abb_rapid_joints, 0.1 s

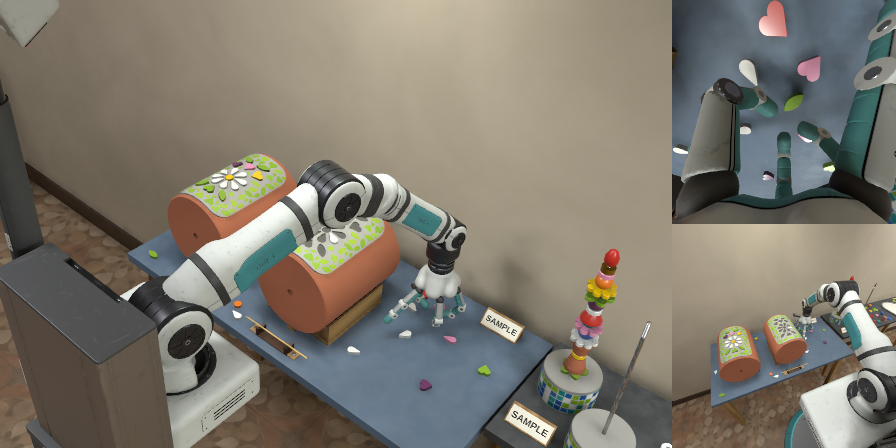R joints 11 63 67 0 49 90, 715 -126 33, 0 0 -100, -19 -98 -1, 34, tips 0 -25 133, 113 -37 129, 15 20 133, -15 20 133, -112 -37 129. Torso joints 649. Base. Camera -457 -771 1298, 61 50 -61, 66 -75 4
MoveAbsJ [11.1,63.4,67.2,0.4,49.2,89.7], vmax, fine, tool0;
g_MoveTo 33.9;
Set_thumb [0.0,-24.8,132.6];
Set_index [113.0,-36.7,129.0];
Set_middle [14.5,20.3,132.7];
Set_ring [-14.7,20.3,132.7];
Set_little [-112.4,-36.9,129.2];
Set_torso [648.9];
Set_base [0.0,0.0,0.0];

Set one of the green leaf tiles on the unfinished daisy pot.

MoveAbsJ [10.9,66.5,63.2,-0.2,50.1,90.3], vmax, fine, tool0;
g_MoveTo 24.0;
Set_thumb [0.0,-18.8,132.6];
Set_index [112.9,-36.7,129.1];
Set_middle [11.5,16.2,132.7];
Set_ring [-11.6,16.2,132.7];
Set_little [-112.5,-37.0,129.1];
Set_base [0.0,-0.1,0.0];
